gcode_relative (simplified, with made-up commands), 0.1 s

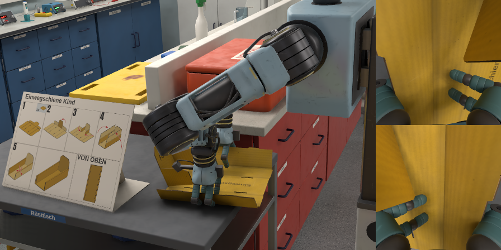R 403 -179 -1, -3 15 -99, 16 -97 -16, 35, tips 19 -25 109, 19 26 110, -19 26 110, -19 -25 110. L 352 46 0, 3 -15 -99, 17 -97 16, 34, tips 19 25 109, 19 -26 110, -19 -26 110, -19 25 109. Base. Camera -225 1252 723, 43 -83 -34, -89 -44 -5

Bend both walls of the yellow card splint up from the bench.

T1 G91 G1 X-3.8 Y3.9 Z4.2 A0.4 B0.1 C0.0 S33.7
T1 M100 (index) 0.0 -0.4 -1.1
T2 G91 G1 X0.5 Y-4.2 Z4.1 A-0.6 B-0.1 C0.0 S33.5
